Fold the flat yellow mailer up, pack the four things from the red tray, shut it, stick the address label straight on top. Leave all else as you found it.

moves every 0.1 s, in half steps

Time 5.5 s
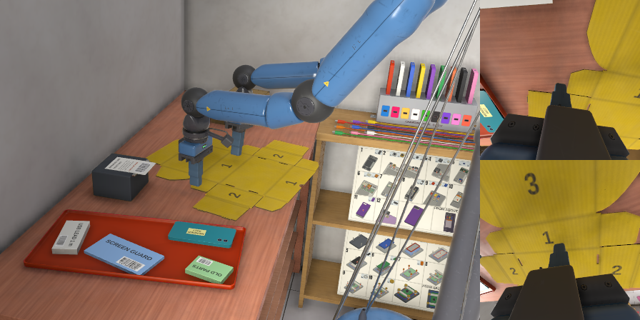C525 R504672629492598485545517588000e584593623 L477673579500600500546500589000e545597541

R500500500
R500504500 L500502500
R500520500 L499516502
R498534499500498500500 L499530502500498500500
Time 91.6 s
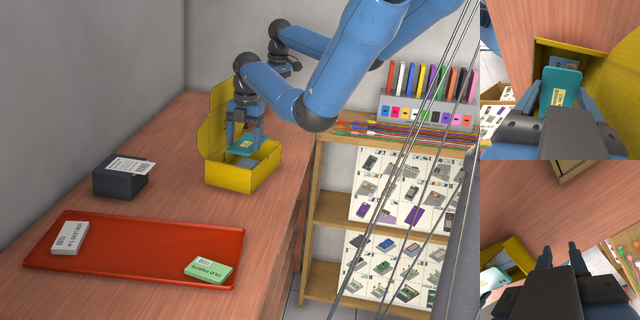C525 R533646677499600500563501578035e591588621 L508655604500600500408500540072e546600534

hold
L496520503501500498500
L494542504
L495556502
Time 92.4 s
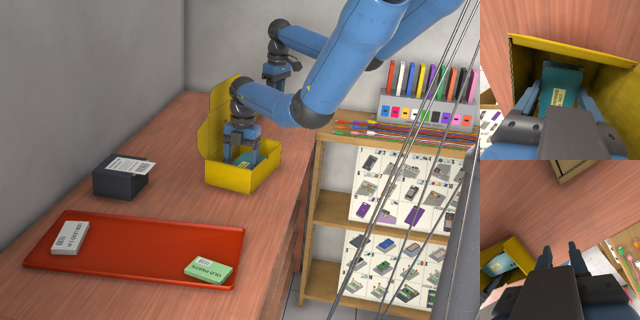C525 R533646677499600500563501578035e591588621 L507673605501600500408501540072e544599536

L501522498502500501511
L501508498
L501504498500500500500
hold
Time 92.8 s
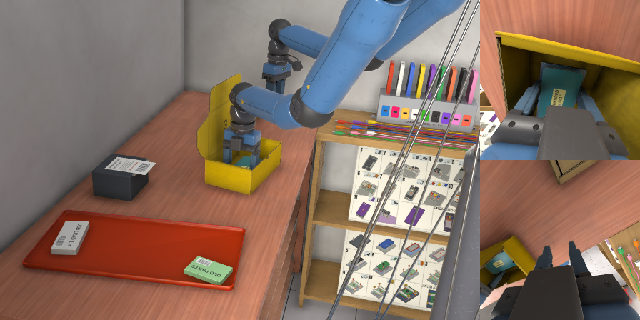C525 R533646677499600500563501578035e591588621 L507676605500600501408500540073e544598536

hold
hold
L501496498
L501476498
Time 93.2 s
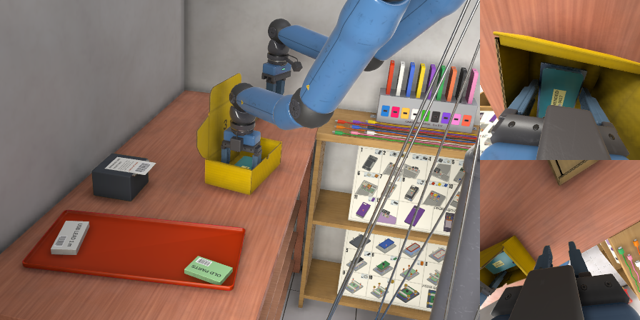C525 R533646677499600500563501578035e591588621 L507676605500600500408500540083e544598536

L500450500
L501426498
L499412493
L494414466
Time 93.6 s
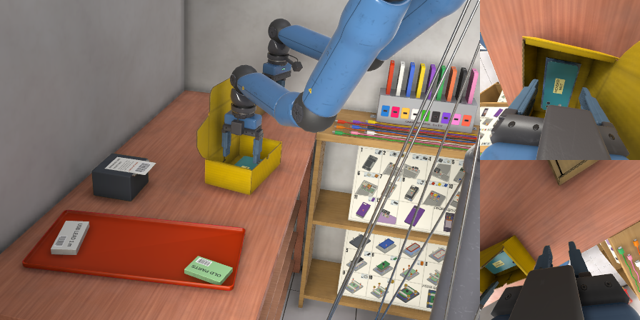C525 R533646677499600500563501578035e591588621 L507664605500600501408500540083e546600534

L489428432
L483456403498506499500
L479482383498516499500
L477496373498532499500
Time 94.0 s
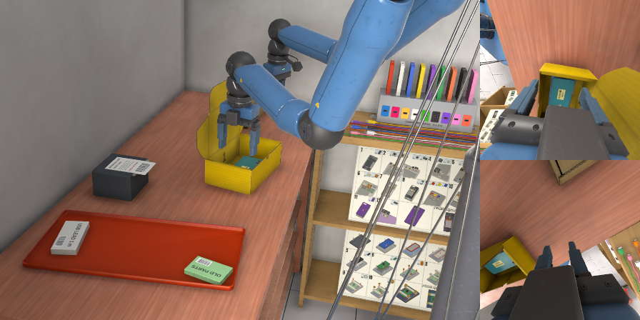C525 R533646677499600500563501578035e591588621 L504651588500600501410500543083e549606520

L478500371500548500500
L477500373499562502500
L477500373497570501497
L479504374497574501500
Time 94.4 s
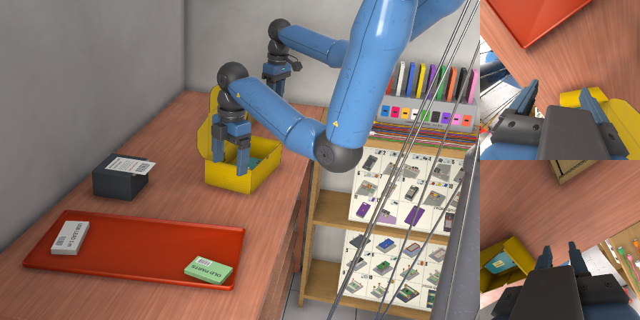C525 R533646677499600500563501578035e591588621 L499650557500600501438499579083e556610504

L479508374497578501500
L477518373498580499500
L478528376500578500500
L478532376499574502497
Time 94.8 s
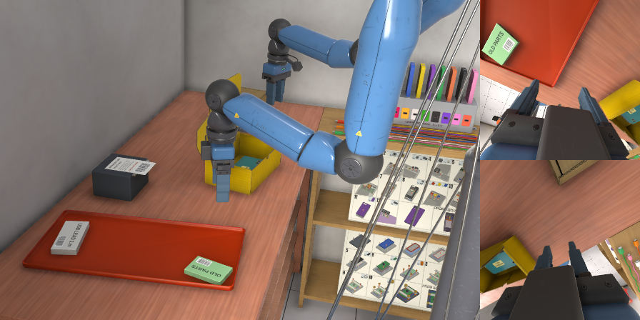C525 R533646677499600500563501578035e591588621 L495654530501600501493499600080e565611496

L478534376497570501500
L479536379497562501497
L479540383497550501500
L482548400497532501497
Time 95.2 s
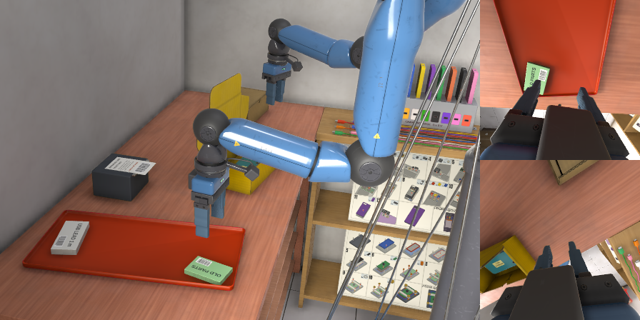C525 R533646677499600500563501578035e591588621 L490661504501600501538499593074e569611495

L487554422497514501500
L493544454497506501500
L498528481
L500514496
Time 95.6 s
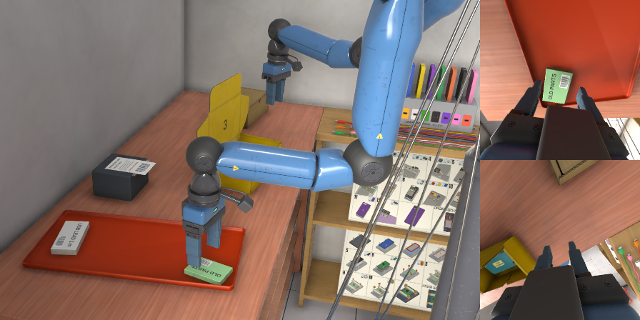C525 R533646677499600500563501578035e591588621 L488670493500600500544500590071e568612495

hold
hold
hold
hold
hold
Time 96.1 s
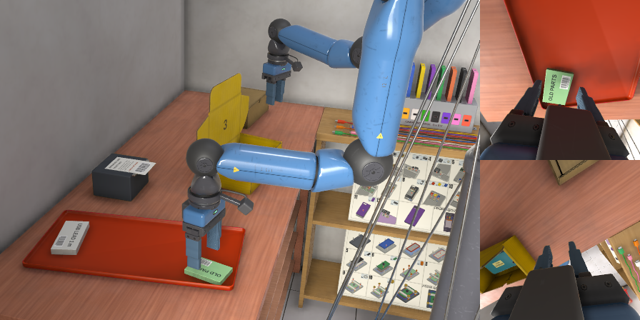C525 R533646677499600500563501578035e591588621 L488671493500600500544500590071e568612495

L499500497
hold
hold
hold
L501504498502500501497
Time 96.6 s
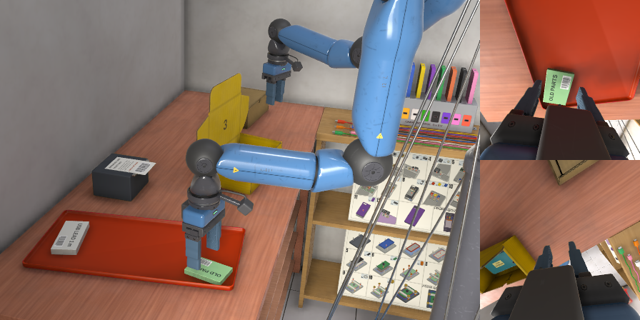C525 R533646677499600500563501578035e591588621 L488671493500600500544500590071e568612495

L501512498
L501524498
L500532500
L500526500
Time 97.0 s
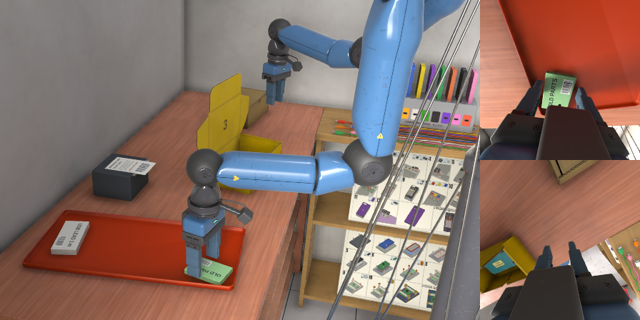C525 R533646677499600500563501578035e591588621 L488677492500600501544499590068e568612495

L500516500500500500497
hold
L500502500500500500497
hold
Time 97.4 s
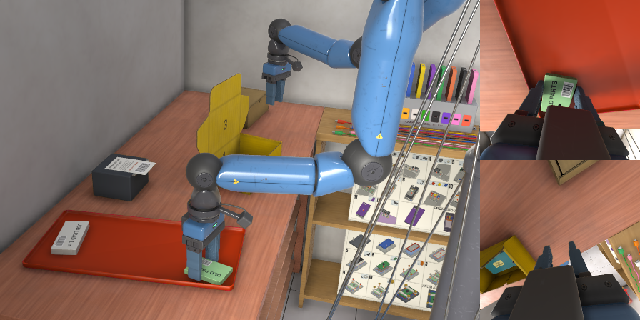C525 R533646677499600500563501578035e591588621 L488678492500600501544499590062e568612495

L500498500500500500497
hold
L500500500500500500497
hold
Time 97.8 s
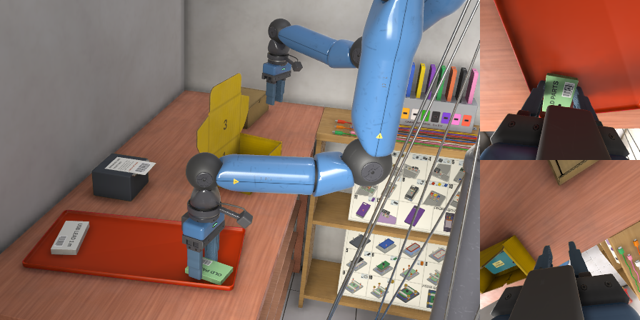C525 R533646677499600500563501578035e591588621 L488678492500600500544500590056e568612495

L500496500
L502472501
L503446508
L508430533
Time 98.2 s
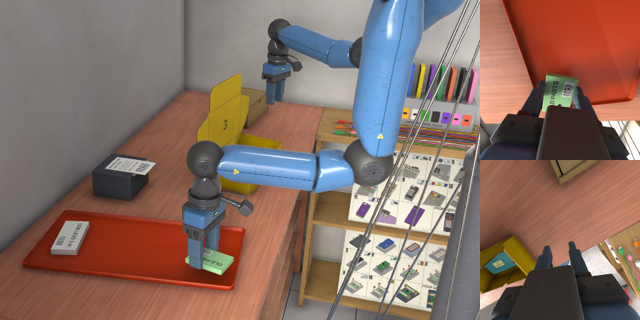C525 R533646677499600500563500578035e591588621 L488670494500600500544500590056e568611495

L514426562
L520440592
L525460612
L525470621
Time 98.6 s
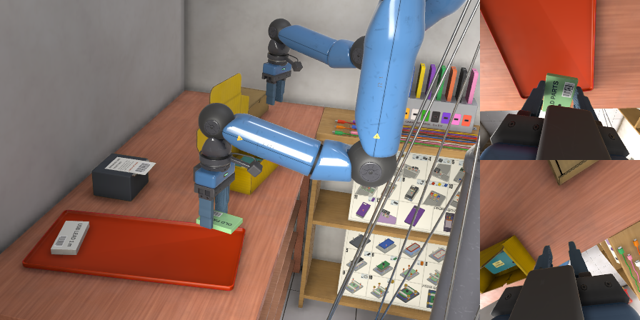C525 R533646677499600500563501578035e591588621 L493658515500600500544500590056e570611494

L525472621501498498500
L527472622
L527472622502498501500
L526476624502498501500
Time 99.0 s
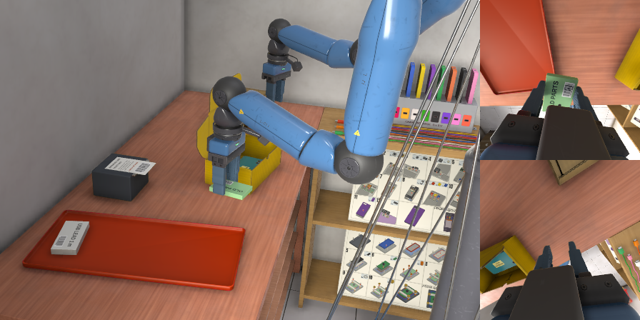C525 R533646677499600500563500578035e591588621 L498653538500600500543501590056e564611497

L526484624501498498500
L525494626501498498500
L525502626503498499500
L527506627503498499500
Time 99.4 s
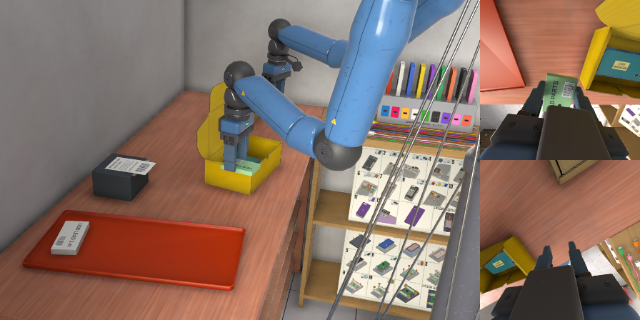C525 R533646677499600500563500578035e591588621 L504651569500600500542500591056e555610508

L527508627
L528508625502498501500
L527506627
L527506627503498499500
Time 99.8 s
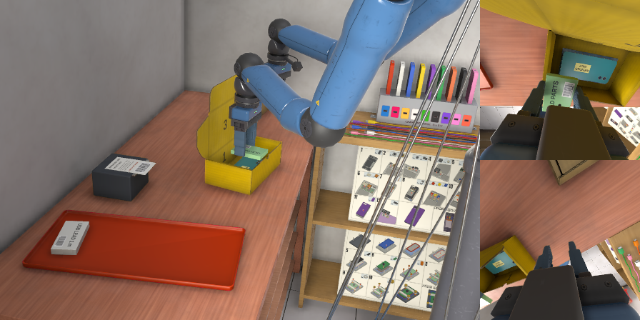C525 R533646677499600500563500578035e591588621 L510653596500600500540500591056e549605525

L526508624
L524508614
L521506597
L513502564
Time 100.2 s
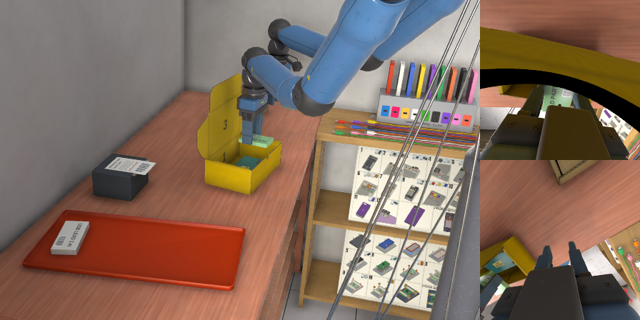C525 R533646677499600500563501578035e591588621 L514654618500600500540500592056e546594544

L507500532
L503500512
L500500504500500500500
L500500500
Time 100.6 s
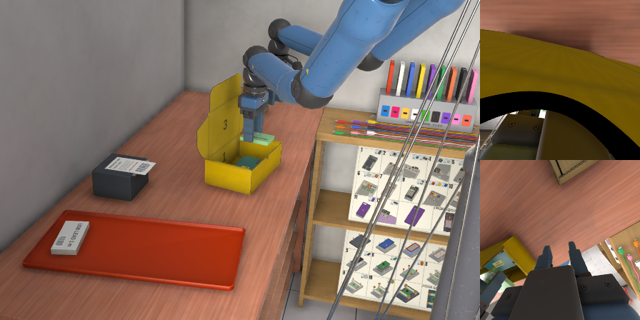C525 R533646677499600500563501578035e591588621 L515655622500600500540500592056e545591548

hold
L499502502
L491516505
L484534506
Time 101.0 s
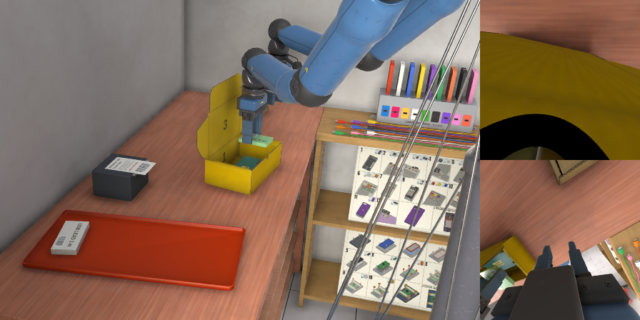C525 R533646677499600500563501578035e591588621 L514657623500600500540500592056e545591549

L488552505
L495562502
L499556502
L500546500
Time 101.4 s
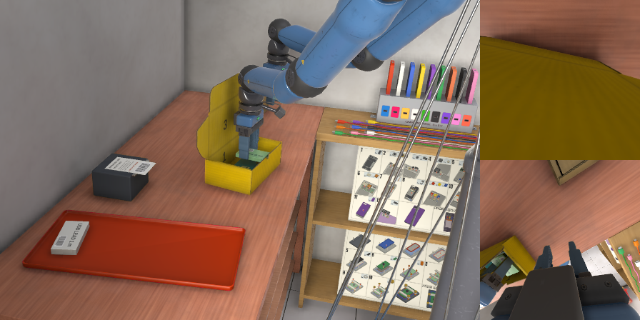C525 R533646677499600500563501578035e591588621 L513670623500600500540500592056e542586553

L500530500
L500518500502502501510
hold
L501502498500500500500
